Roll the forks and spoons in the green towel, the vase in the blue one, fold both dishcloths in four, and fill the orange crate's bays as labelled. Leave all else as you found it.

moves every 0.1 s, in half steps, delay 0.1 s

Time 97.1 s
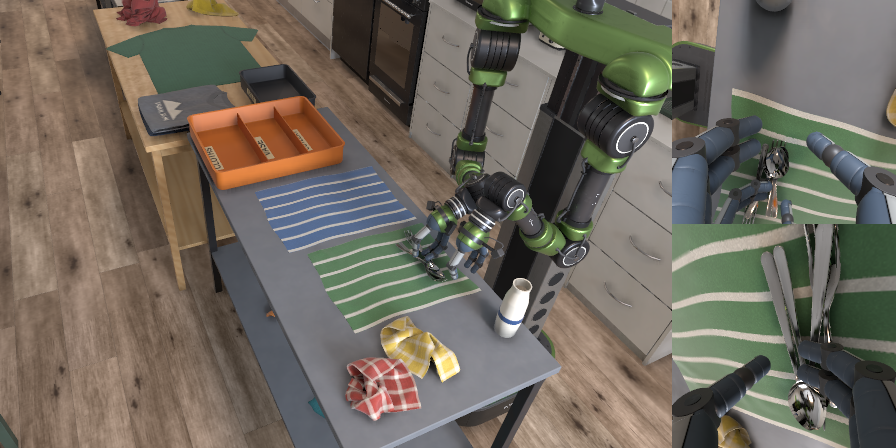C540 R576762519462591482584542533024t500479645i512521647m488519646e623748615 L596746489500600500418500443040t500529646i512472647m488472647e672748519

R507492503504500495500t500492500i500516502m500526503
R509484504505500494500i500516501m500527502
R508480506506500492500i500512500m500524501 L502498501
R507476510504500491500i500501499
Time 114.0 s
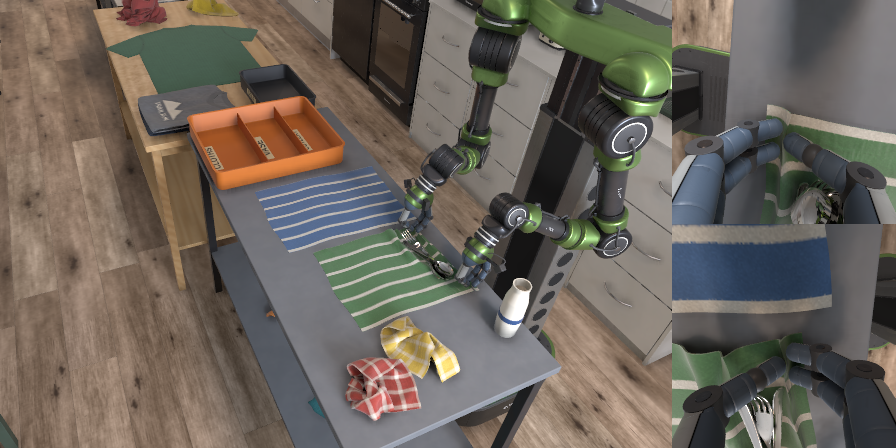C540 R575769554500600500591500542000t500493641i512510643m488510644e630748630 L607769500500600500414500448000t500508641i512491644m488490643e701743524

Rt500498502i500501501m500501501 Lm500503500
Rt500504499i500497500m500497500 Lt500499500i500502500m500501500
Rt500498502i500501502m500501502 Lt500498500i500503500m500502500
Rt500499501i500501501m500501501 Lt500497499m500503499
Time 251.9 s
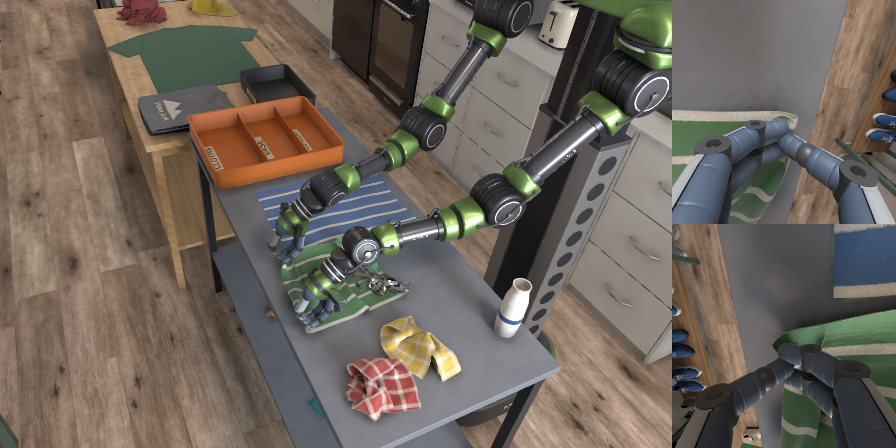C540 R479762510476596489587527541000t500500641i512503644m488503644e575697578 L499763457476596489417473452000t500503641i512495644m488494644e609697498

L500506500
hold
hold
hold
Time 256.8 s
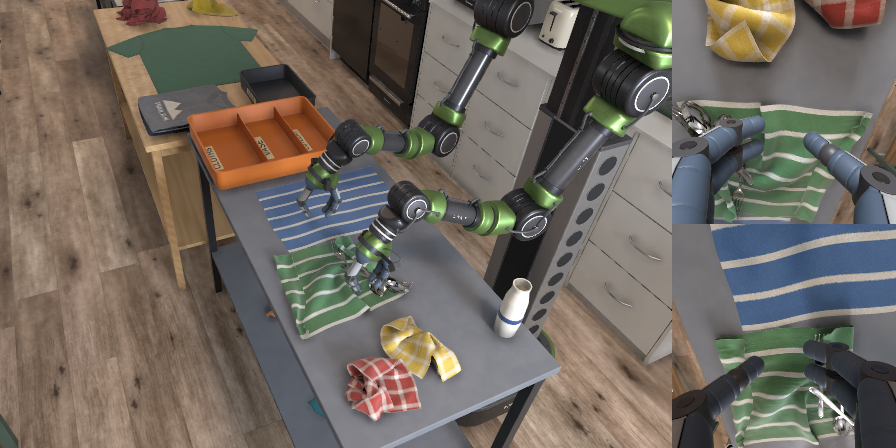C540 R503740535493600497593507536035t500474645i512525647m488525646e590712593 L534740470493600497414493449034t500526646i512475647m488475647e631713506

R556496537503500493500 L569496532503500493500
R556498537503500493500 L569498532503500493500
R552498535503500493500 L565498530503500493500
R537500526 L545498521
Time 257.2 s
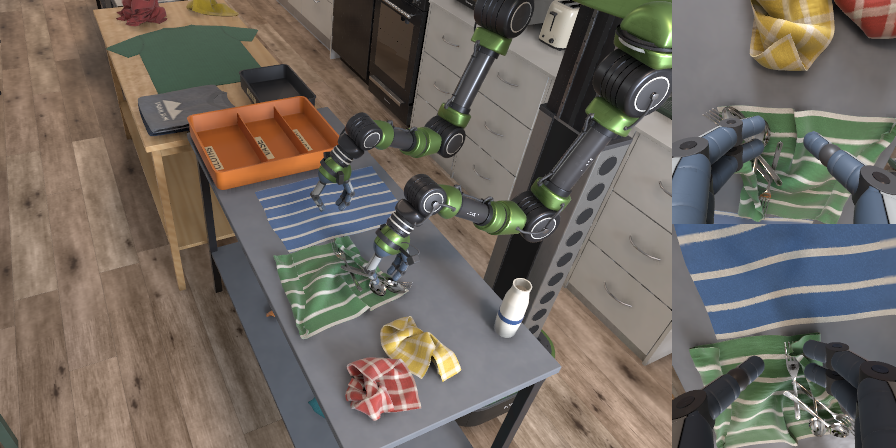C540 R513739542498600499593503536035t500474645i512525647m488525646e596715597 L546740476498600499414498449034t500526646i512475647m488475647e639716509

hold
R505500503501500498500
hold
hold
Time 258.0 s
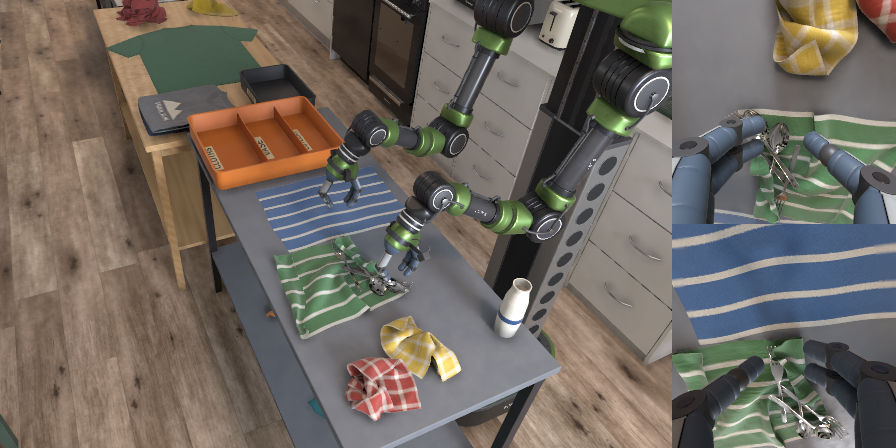C540 R517739545500600500593500536035t500474645i512525647m488525646e598716599 L551739478500600500414500449034t500526646i512475647m488475647e643717510

R501556465500502500500
R502560463
R501558465
R504554469
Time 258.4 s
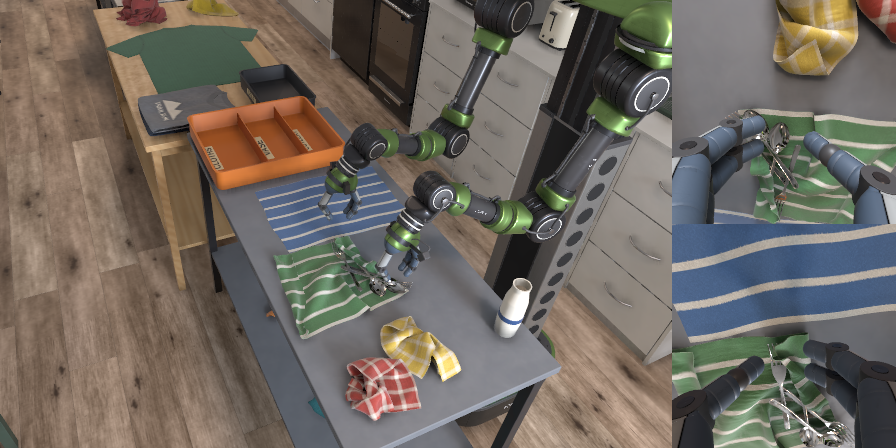C540 R517748539500600500594500535035t500474645i512525647m488525646e598716598 L551739478500600500414500449034t500526646i512475647m488475647e643717510

R502546477499502502500
R502540486
R501534494
R503532499
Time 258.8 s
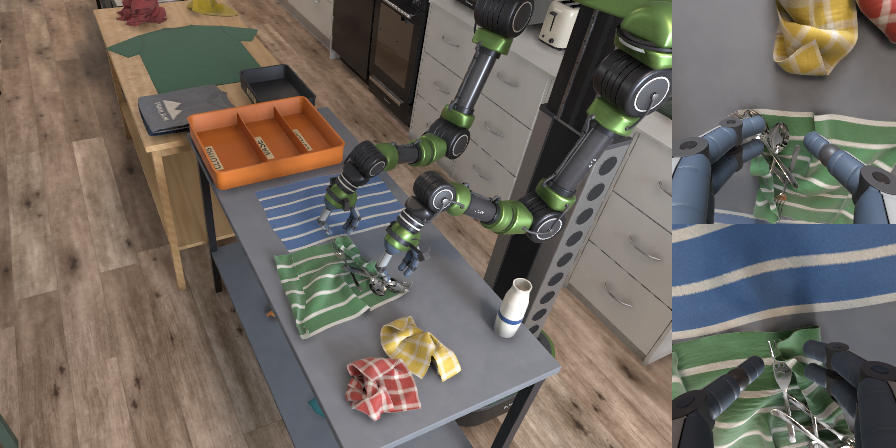C540 R517757535500600500594500534035t500474645i512525647m488525646e599716597 L551739478500600500414500449034t500526646i512475647m488475647e643717510

R502530501
R502528501
R502520501
hold
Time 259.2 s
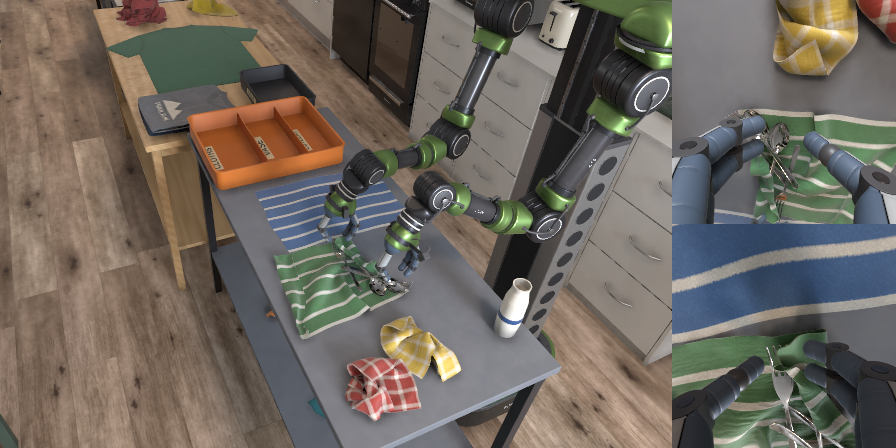C540 R517763534500600500594500534035t500474645i512525647m488525646e599716597 L551739478500600500414500449034t500526646i512475647m488475647e643717510

hold
hold
R505498503t500502500i500498500m500498500
R507498503t500506499i500496499m500496499
R509498504t500503500i500497500m500497500
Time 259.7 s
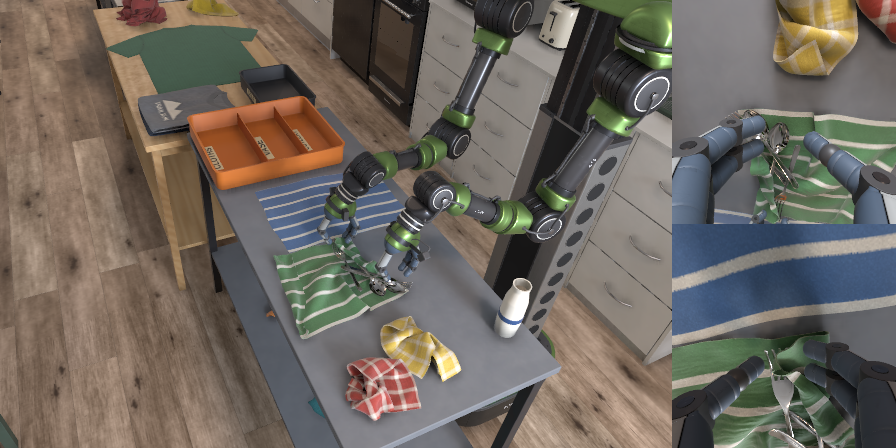C540 R518764534500600500594500534034t500474645i512525647m488525646e599716597 L551739478500600500414500449034t500526646i512475647m488475647e643717510

R511498505t500504499i500496499m500497499
R511498505t500511496i500490498m500491498
R510498502t500504500i500496500m500496500
R510498502i500497501m500498501
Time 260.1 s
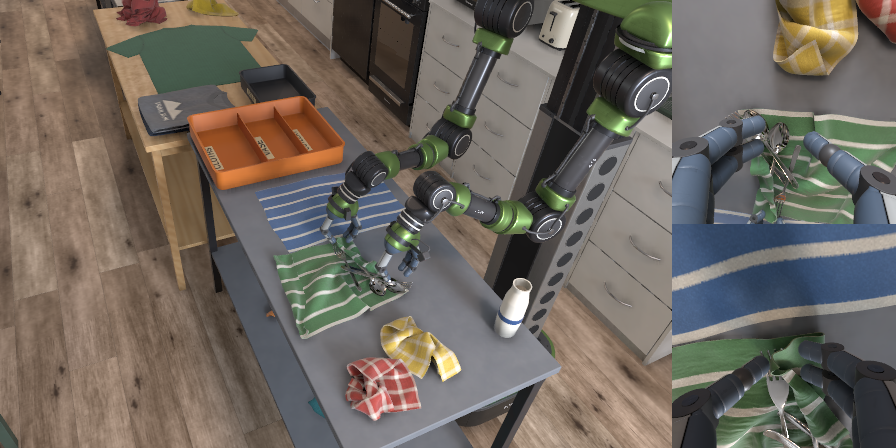C540 R519764535500600500594500534023t500480644i512520646m488520645e601717598 L551739478500600500414500449034t500526646i512475647m488475647e643717510

R509498504t500500503i500498502m500499502
R509500504t500502501i500497501m500497501
R509500504t500504500i500495500m500496500
R509502504t500502500i500498500
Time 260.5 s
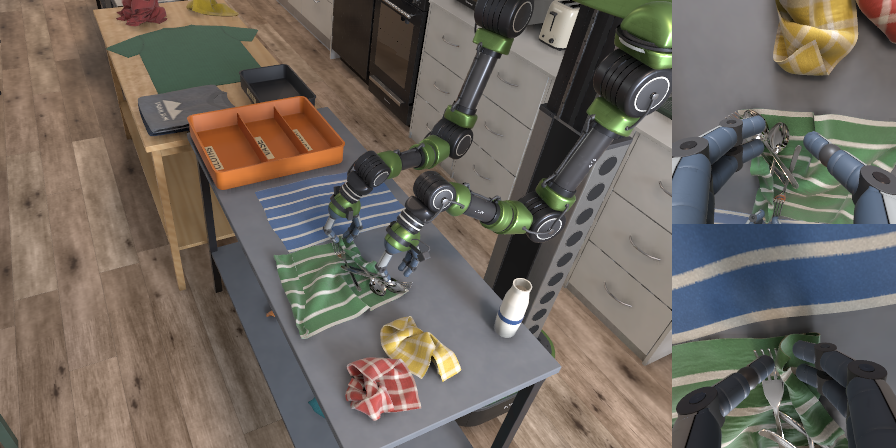C540 R521764535500600500594500534016t500483646i512516647m488517647e602717599 L551739478500600500414500449034t500526646i512475647m488475647e643717510

R509502504t500507498i500494498m500495498
R507502503t500515493i500488495m500488495
R507500503t500515493i500487495m500488496
R507500503t500507497i500494498m500494498
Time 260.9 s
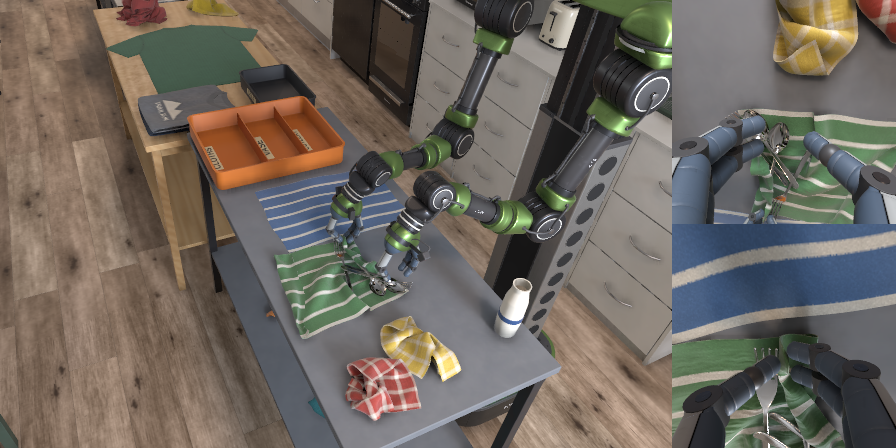C540 R522765536500600500594500534002t500491643i512509645m488511645e603718600 L551739478500600500414500449034t500526646i512475647m488475647e643717510

R507500503i500496499
Rt500505499m500496499
R504500502t500506498i500495498m500495499
R504500502t500507497i500494497
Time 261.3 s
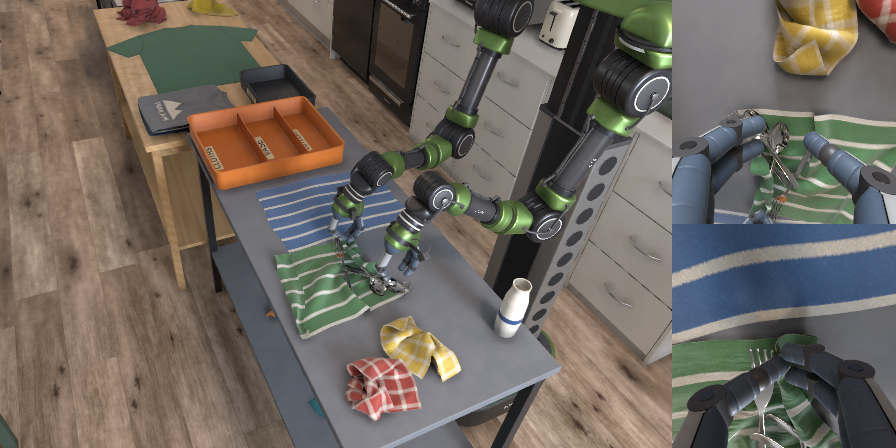C540 R523765536500600500594500534000t500494642i512506644m488508644e604718600 L551739478500600500414500449034t500526646i512475647m488475647e643717510

Rt500507497i500493498m500493498
Rt500508496i500492497m500493497
Rt500509496m500493497
Ri500492497m500492497
Rt500510495i500492496
R508492506t500511495i500491496m500491496
R515486509
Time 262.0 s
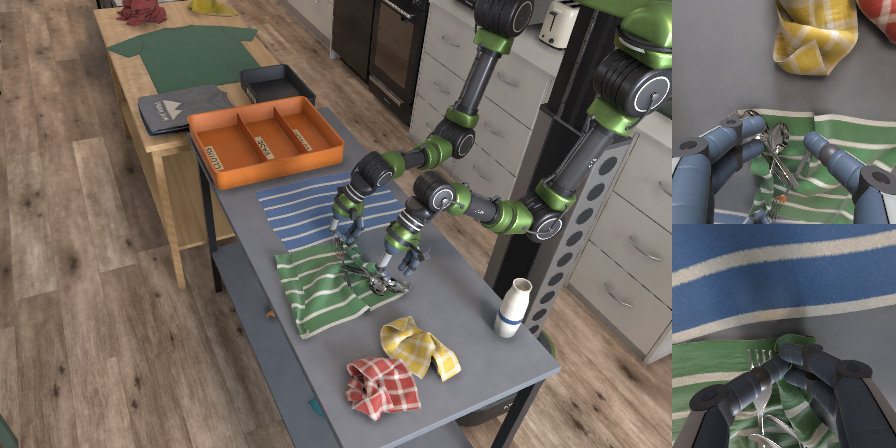C540 R523765536500600500594500534000t500495642i512505645m488507645e604718600 L551739478500600500414500449034t500526646i512475647m488475647e643717510

R521482512t500512494i500490496m500491496
R523482513t500512494m500490496
R521484512i500490495
R523488513t500513493i500489495m500489495
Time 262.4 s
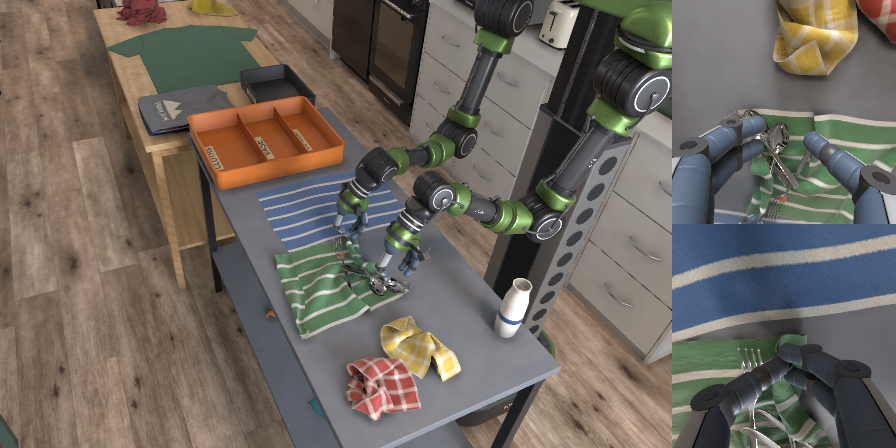C540 R526762538500600500594501534000t500495642i512504645m488506645e606719602 L551739478500600500414500449034t500526646i512475647m488475647e643717510

R522492515501500498500t500514493
R524496515m500489495
R524502515t500515492i500488494m500488494
R526504516
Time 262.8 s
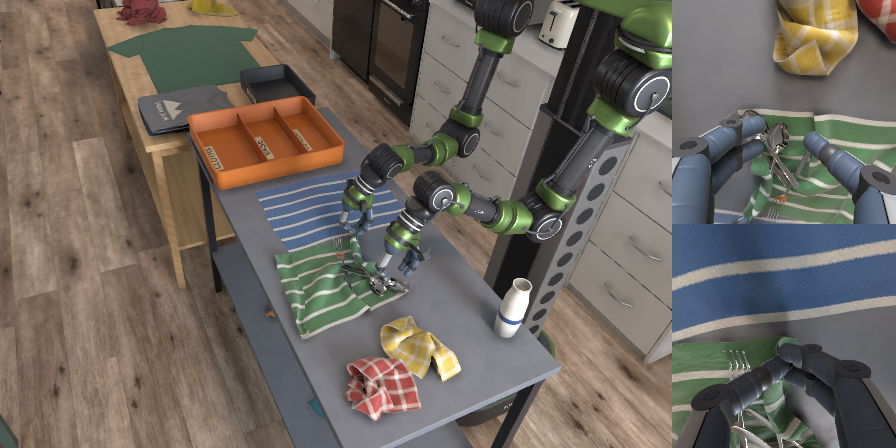C540 R530761541500600500594500534000t500496643i512504645m488506645e609720604 L551739478500600500414500449034t500526646i512475647m488475647e643717510

R526506514t500515491i500487494m500487494
R525508514t500516491
R523510513m500486494
R521512512t500517490i500486493m500486493
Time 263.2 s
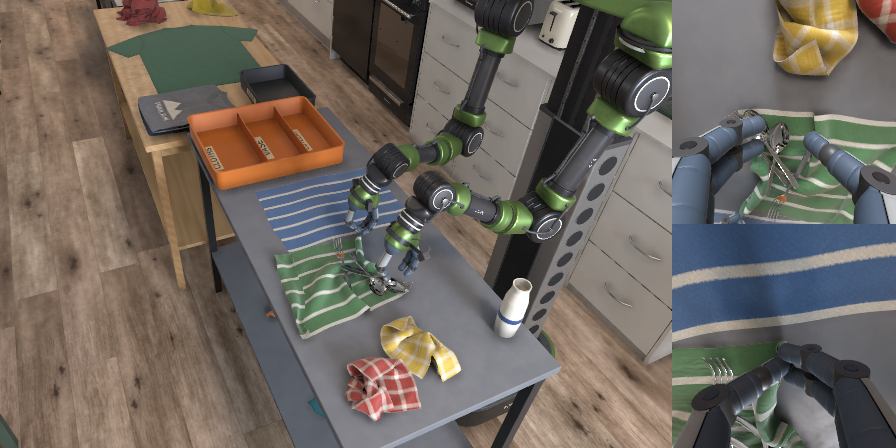C540 R534762543500600500594500534000t500496642i512504645m488506645e612721607 L551739478500600500414500449034t500526646i512475647m488475647e643717510

R521514512
R521516512t500518490m500486493
R521516512t500518489i500485492m500485492
R520516509
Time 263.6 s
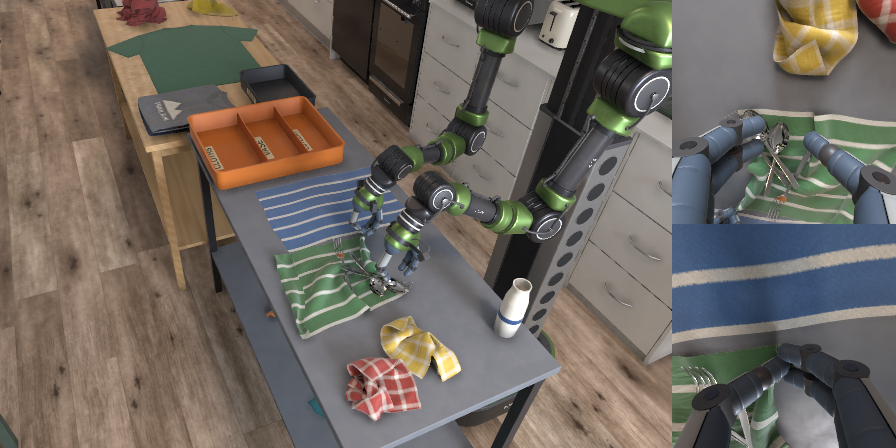C540 R538765545500600500594500534000t500496642i512504645m488505645e615721610 L551739478500600500414500449034t500526646i512475647m488475647e643717510

R513510506t500518489
hold
hold
hold
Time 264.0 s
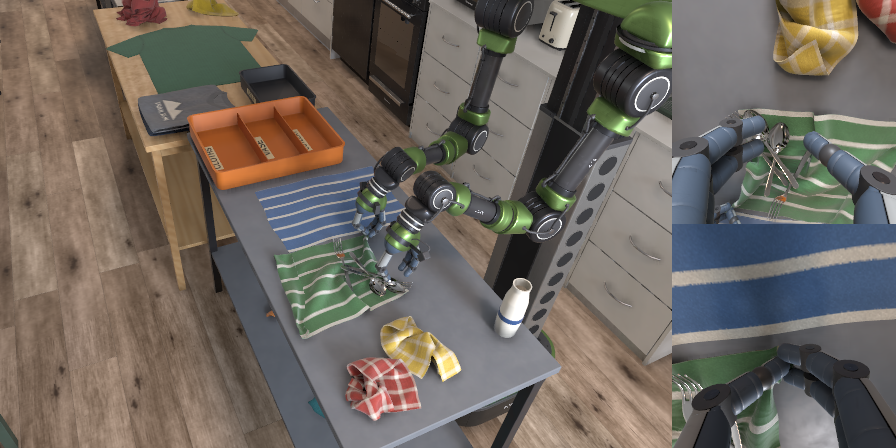C540 R540767546500600500594500534000t500496642i512503644m488505645e617721612 L551739478500600500414500449034t500526646i512475647m488475647e642717510

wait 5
L486508520500488500500t500498500i500501500m500502500
L471516539500474500500t500490497i500507498m500507498
L458522553500466500500t500496500i500503500m500504500
L456524557500462500500t500492498i500506499m500507499
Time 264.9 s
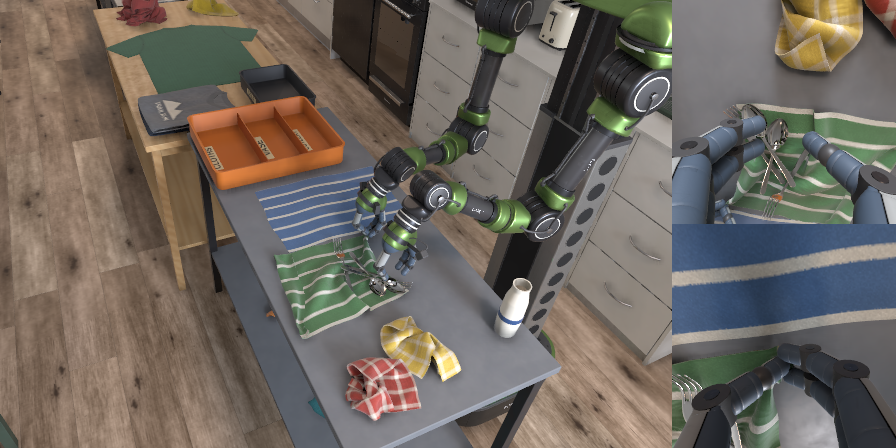C540 R540767546500600500594500534000t500496642i512503644m488505645e617721612 L549741481500600500418500443030t500524645i512477646m488477647e641717511

L457524555500462500500t500483493i500513496m500514495
R502500501 L457524555497462501500t500497500i500502500m500502500
L457524555500464500500t500506502i500497501m500496501
L457524555500464500500
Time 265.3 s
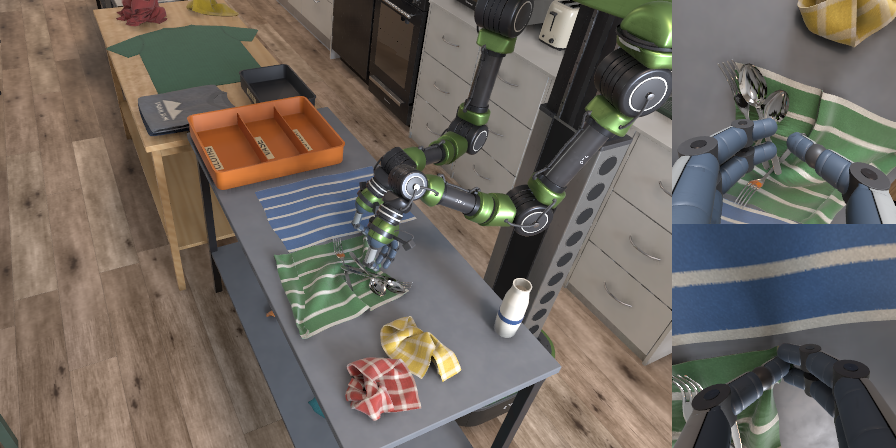C540 R540767546500600500594500534000t500496642i512503644m488505645e617721612 L541745491500600500433500426006t500510641i512486644m488487644e635715514

L459522551500466500500
L463524547499470502500i500499501
L471524539499478502500
L477524531500486500500
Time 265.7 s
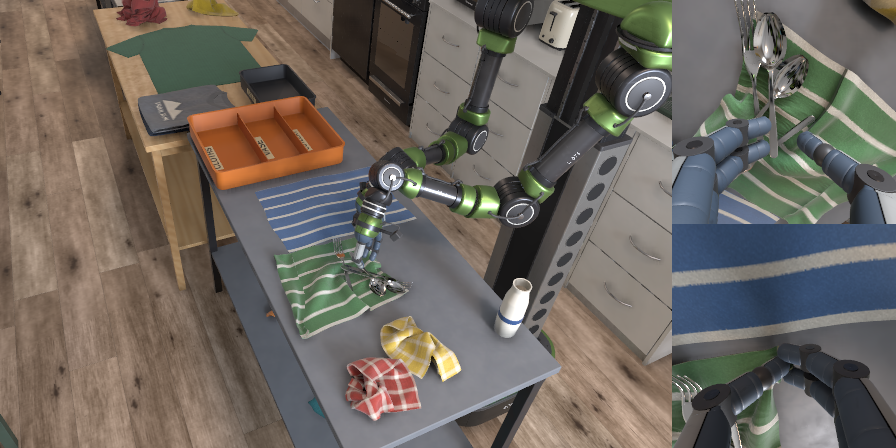C540 R540767546500600500594500534000t500496642i512503644m488505645e617721612 L533750500500600500450500413023t500521645i512480646m488480646e627711517

L485526524500492500500
L487526518
L491528515
L491524514
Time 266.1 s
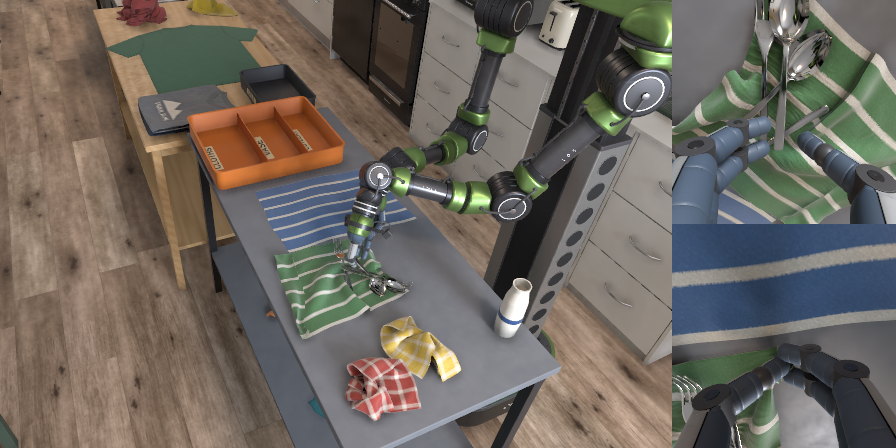C540 R540767546500600500594500534000t500496642i512503644m488505645e617721612 L529755505500600500456500410024t500521645i512480647m488480646e623709519

L493516510
hold
hold
hold
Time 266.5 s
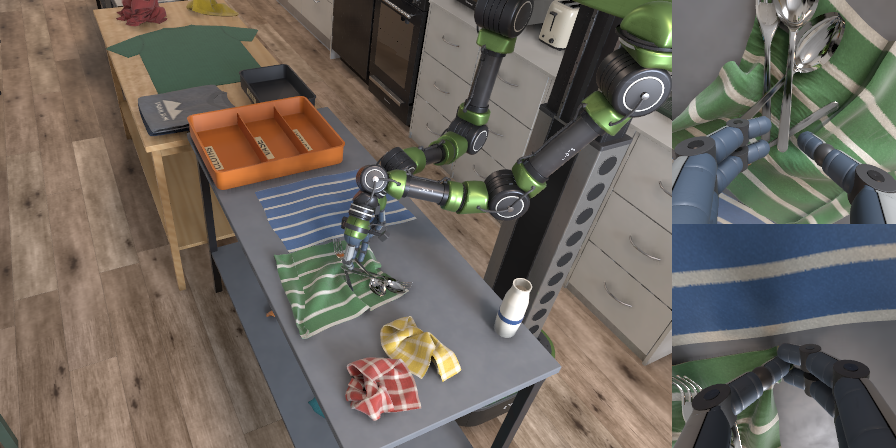C540 R540767546500600500594500534000t500496642i512503644m488505645e617721612 L528758507500600500456500410024t500521645i512480647m488480646e622709520

hold
hold
hold
L503500499
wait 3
L503508499
L503518499
L503528497
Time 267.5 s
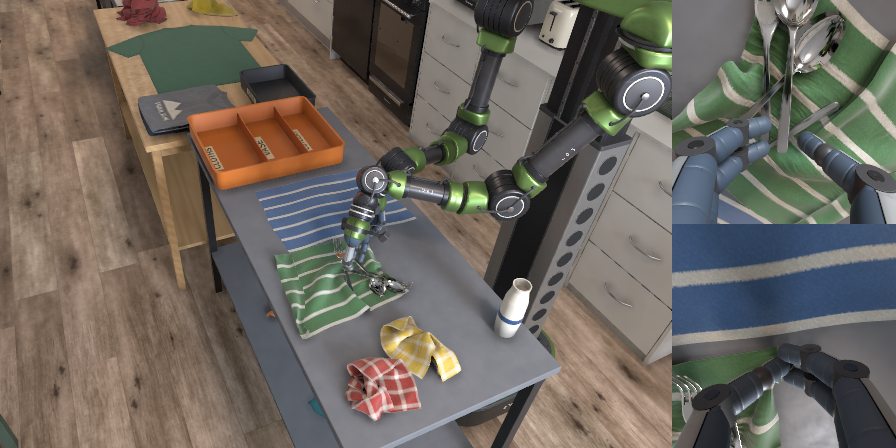C540 R540767546500600500594500534000t500496642i512503644m488505645e617721612 L528759506500600500456500410024t500521645i512480647m488480646e622709520

L503530497
L503528497
L503526497
L503518497
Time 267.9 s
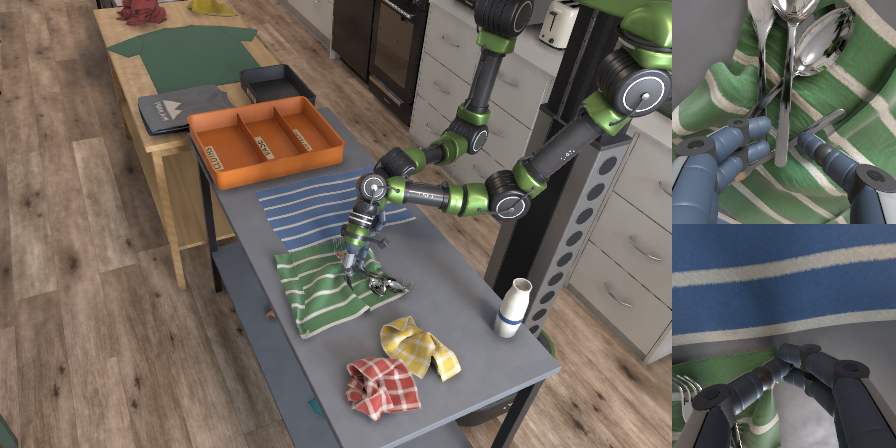C540 R540767546500600500594500534000t500496642i512503644m488505645e617721612 L528765506500600500456500410024t500521645i512480647m488480646e622709519

hold
hold
hold
Lt500497501i500504500m500503501
Lt500496501i500505500m500504501
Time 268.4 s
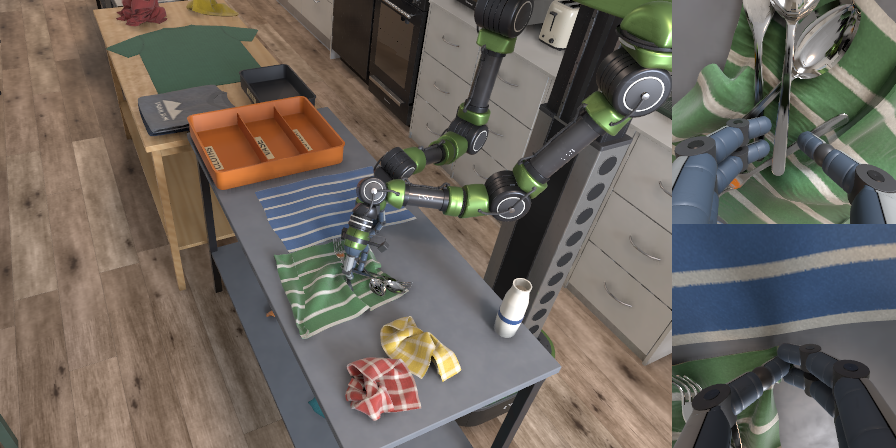C540 R540767546500600500594500534000t500496642i512503644m488505645e617721612 L528767505500600500456500410024t500521645i512480647m488480646e622709519

Lt500496500i500505500m500504500
L502498501t500494500i500505500m500506500
Lt500494500i500505500m500506500
Lt500495500i500505500m500505500
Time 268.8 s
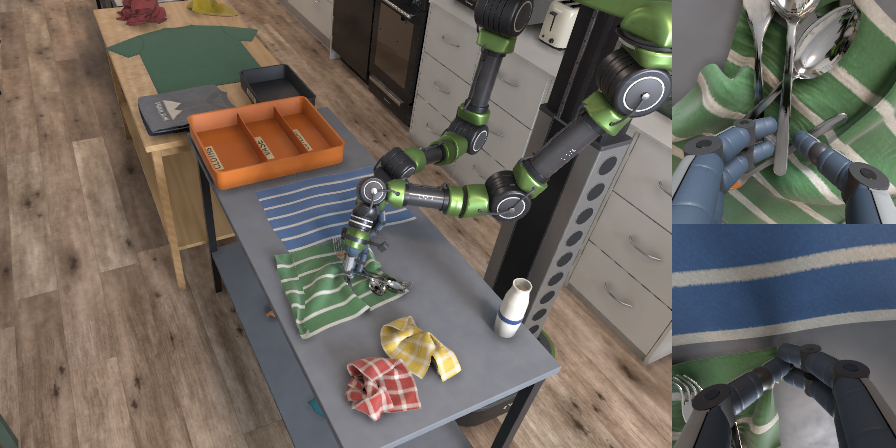C540 R540767546500600500594500534000t500496642i512503644m488505645e617721612 L528767506500600500456500410012t500515646i512486647m488485647e622709519

Li500506500m500506500
Lt500496499i500503499m500503499
Lt500491496i500506497m500506497
Lt500486493i500509495m500509495
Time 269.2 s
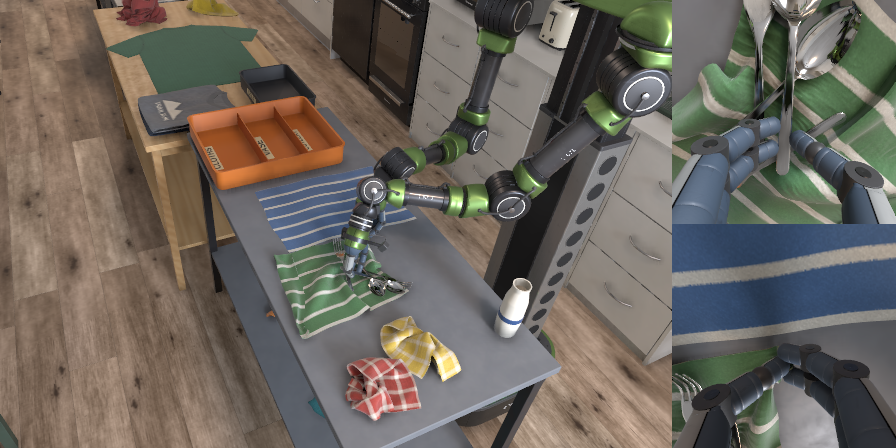C540 R540767546500600500594500534000t500496642i512503644m488505645e617721612 L528767506500600500456500410008t500513646i512488647m488488647e622709519

Li500510495
Lt500487494m500511496
Lt500494498i500507498m500507498
Lt500494498i500507498m500507498
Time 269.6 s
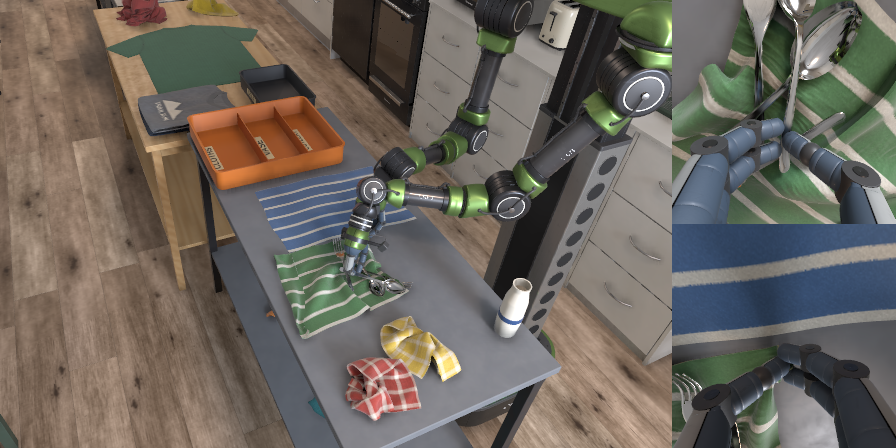C540 R540767546500600500594500534000t500496642i512503644m488505645e617721612 L528767506500600500456500410000t500507643i512491645m488492645e622709519

Lt500493497i500507497m500507497
Lt500492497i500508497
hold
hold
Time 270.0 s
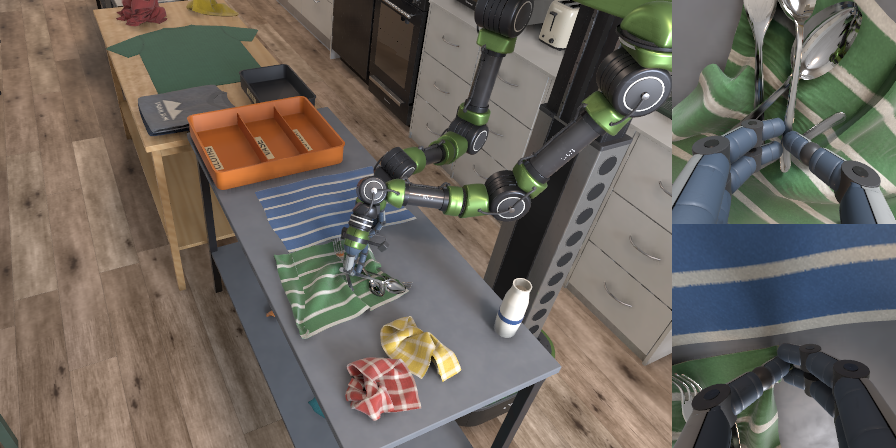C540 R540767546500600500594500534000t500496642i512503644m488505645e617721612 L528766506500600500456500410000t500508644i512492646m488492645e622709519

R502498501496500498500 L502490501
R502496501491500496500 L502482501
R502496501486500496500 L500474500
R501494503485500495500 L502472501i500503498m500503499
